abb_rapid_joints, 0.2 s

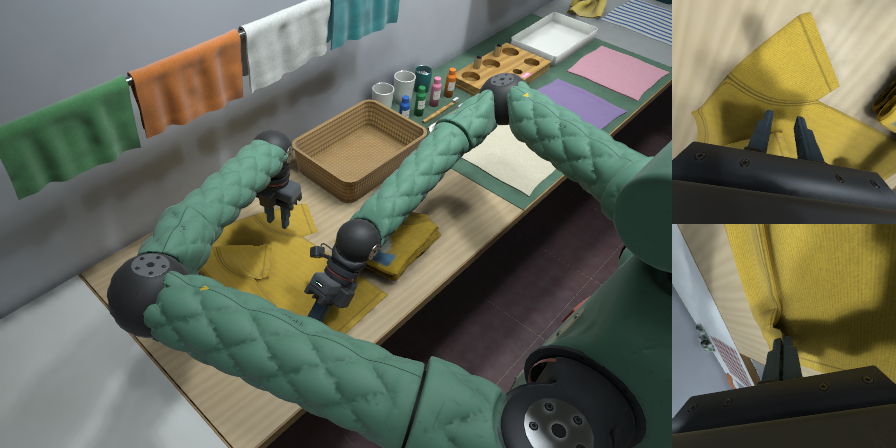R joints 84 28 -103 121 -108 38 -83, 566 162 32, -1 65 -76, 0 -76 -65, 2. L joints 94 25 -105 91 93 -77 -9, 828 19 57, -1 0 -100, -96 -29 1, 30. Torso joints 611. Base. Camera 63 620 1027, 48 -51 -71, -71 -70 2
T_ROB_R: MoveAbsJ [84.0,27.8,-103.4,120.7,-108.1,38.5,-82.9], vmax, fine, tool0;
T_ROB_R: g_MoveTo 2.0;
T_ROB_L: MoveAbsJ [93.8,25.5,-104.6,90.6,93.2,-76.9,-8.6], vmax, fine, tool0;
T_ROB_L: g_MoveTo 30.3;
Set_torso [610.6];
Set_base [0.0,0.0,0.0];

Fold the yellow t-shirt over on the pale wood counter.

T_ROB_R: MoveAbsJ [83.1,28.6,-103.3,120.9,-108.9,37.1,-83.4], vmax, fine, tool0;
T_ROB_R: g_MoveTo 0.2;
